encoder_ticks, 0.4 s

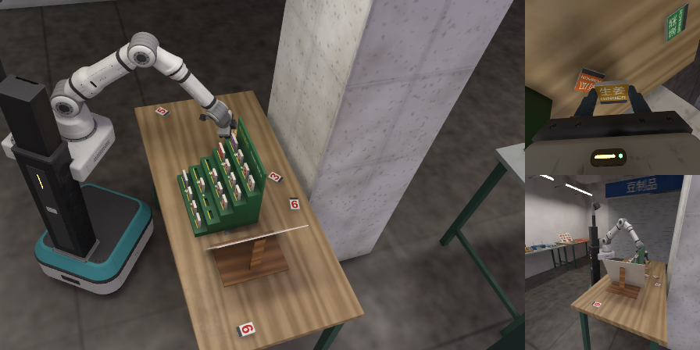R joints 72 45 95 45 30 -31, 329 -584 88, 42 -16 -89, 89 23 38, 57. Torso joints 478. Base. Camera -1071 -1005 1572, 63 11 -77, 30 -95 11
2871,2556,3132,2555,2394,1696,57,478,0,0,2048

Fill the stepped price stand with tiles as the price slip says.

2980,2454,3319,2782,2478,1778,47,478,0,0,2048
